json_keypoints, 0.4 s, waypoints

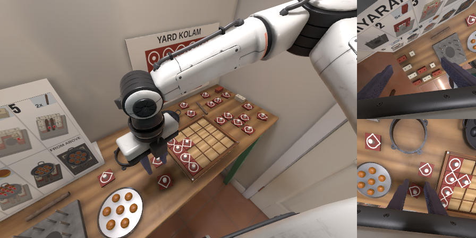R 352 -10 64, 5 2 -100, 40 -91 0, 40. L 275 430 238, 0 0 -100, 0 -100 0, 128. Base. Head -16 45. Camera 148 -23 450, 68 -19 -71, -27 -96 0
{"right": {"points": [346.2, -12.4, 184.2, 339.7, 17.4, 64.2, 364.2, -37.9, 64.4]}, "left": {"points": [275.4, 429.9, 357.9, 275.5, 356.2, 237.8, 275.3, 504.2, 238.1]}, "base": [0.0, 0.0, 0.000], "head": [-0.278, 0.786]}

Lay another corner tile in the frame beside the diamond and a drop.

{"right": {"points": [365.3, 106.5, 178.1, 350.7, 136.7, 59.0, 396.9, 97.9, 58.8]}, "left": {"points": [275.4, 430.3, 357.7, 275.6, 356.4, 237.7, 275.4, 504.4, 237.7]}}
